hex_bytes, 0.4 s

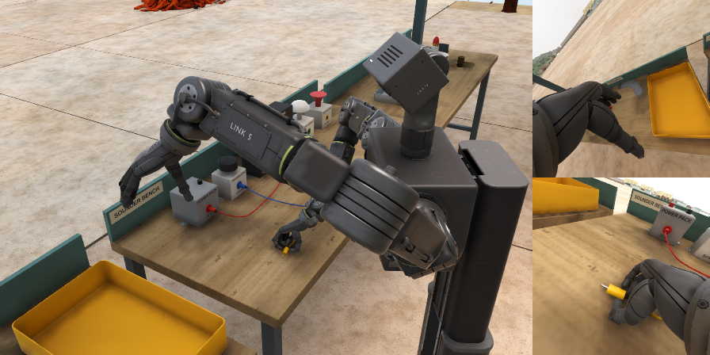R 31 972 1193, -16 91 -38, -92 0 39, 14, tips 14 21 91, 14 58 92, 5 37 62, -9 34 55, -18 33 50. L -197 437 694, 0 100 0, 100 0 -6, 81, tips 13 10 103, 18 -89 104, 3 -90 105, -11 -90 102, -24 -88 86. Base. Camera 973, -2 50 86, 100 3 0

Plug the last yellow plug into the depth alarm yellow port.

804801804800800800E4281584A80480E7B9800800800800800800800800800800800800800800800800000800800800800800800800800800800800800800800800800800800
